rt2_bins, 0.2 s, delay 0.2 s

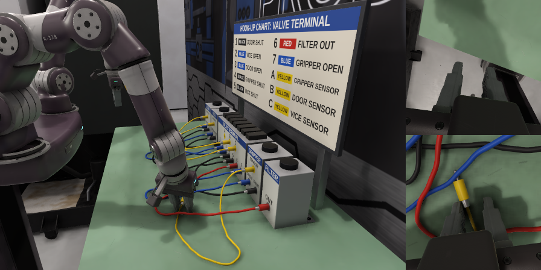R 437 -240 16, 18 29 -94, 85 -53 0, 28. L 251 424 164, 0 1 -100, 18 -98 -1, 30. Base. Camera 345 -841 448, 23 91 -35, 97 -25 -1

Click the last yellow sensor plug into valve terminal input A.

0 126 129 128 128 128 134 180 128 128 128 128 128 128 174 128 128 128
